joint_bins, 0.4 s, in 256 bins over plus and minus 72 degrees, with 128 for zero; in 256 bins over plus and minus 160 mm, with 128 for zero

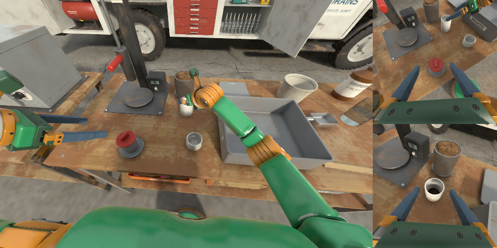R joints 64 5 -52 75 -151 71 29, 558 31 117, 68 29 -67, 40 -92 1, 80. L joints -7 66 62 130 -78 106 4, 309 286 215, 59 -28 -76, -44 -90 -1, 80. Torso joints 750. Camera 128 8 492, 61 5 -79, 8 -100 0

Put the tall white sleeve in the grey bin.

128 124 124 114 128 117 126 255 128 128 128 128 128 128 128 255 128
